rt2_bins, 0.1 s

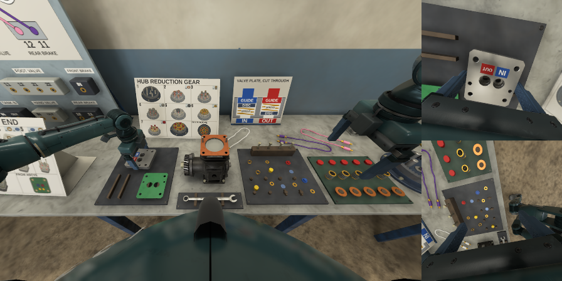R 332 -348 1047, 0 0 -100, -100 -1 0, 110. L 497 312 820, 0 1 -100, 100 -8 0, 99. Base. Head 0 46. Camera 110 0 1324, 70 0 -72, 0 -100 0

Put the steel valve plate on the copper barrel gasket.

0 128 128 128 128 128 128 0 128 128 132 128 128 128 52 128 128 128 128 128
